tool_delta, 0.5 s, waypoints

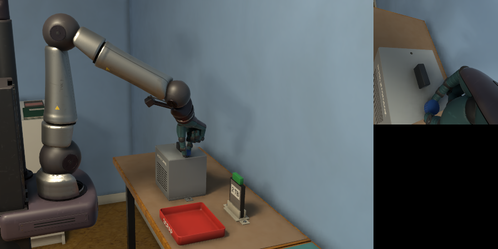R 7 491 1333, 0 100 0, 40 0 92, 10, tips 16 30 124, 15 65 125, 7 45 63, -10 43 56, -22 42 51. Camera 1493, 0 29 96, 100 -1 0

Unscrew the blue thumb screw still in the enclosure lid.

R499501499499499353490t500510497i502488497m500500501r500500500l500500500
